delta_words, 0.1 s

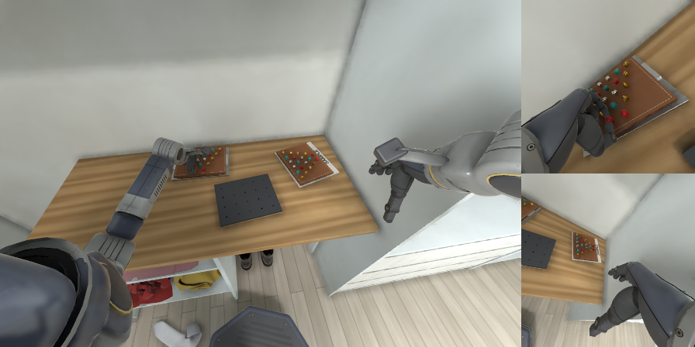R 247 322 236, 0 100 0, 18 0 98, 96, tips 15 -12 123, 21 106 124, 4 106 125, -13 107 122, -28 104 102. L -271 594 545, 0 100 0, 13 0 -99, 2, tips 18 -34 106, 19 -57 108, 6 -44 63, -10 -43 56, -22 -42 51. Base. Camera 619, 0 75 66, 100 0 0

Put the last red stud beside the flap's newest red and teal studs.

R right 0 tipaway 0 L down 6 close 1t501490495i501510495m500500500r500501500l500500500 B500500500
